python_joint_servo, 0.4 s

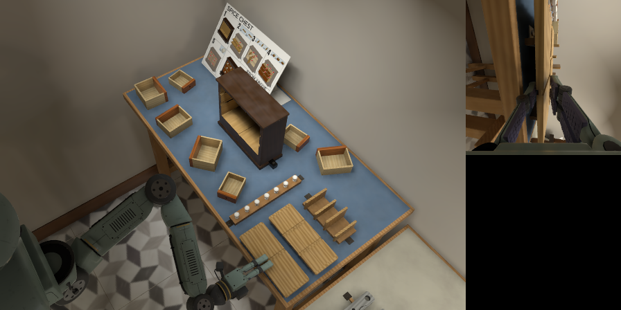R joints -16 98 115 124 -9 -102 -29, 751 -252 32, 98 0 -17, 17 0 98, 24. Torso joints 599. Base. Camera 385 -595 1339, 34 47 -82, 81 -58 0
arm.servo_j([-0.274, 1.708, 2.009, 2.170, -0.164, -1.784, -0.499])
arm.gripper.move(0.024)
torso.move(0.599)
base.move(0.000, 0.000, 0.000)

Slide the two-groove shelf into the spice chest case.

arm.servo_j([-0.284, 1.715, 1.993, 2.169, -0.172, -1.771, -0.491])
arm.gripper.move(0.000)
